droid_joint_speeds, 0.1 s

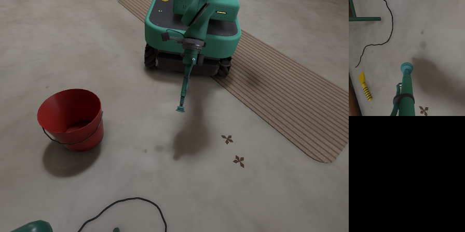R joints 2 26 37 95 7 -16 -113, 692 -24 193, 57 -3 -82, -77 -38 -52, 40. Torso joints 5. Camera 1112 -60 685, -62 3 -78, -9 99 10

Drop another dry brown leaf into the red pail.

[-0.28, 0.26, -0.19, -0.31, -0.51, 0.93, 0.03, 0.00, 0.000]
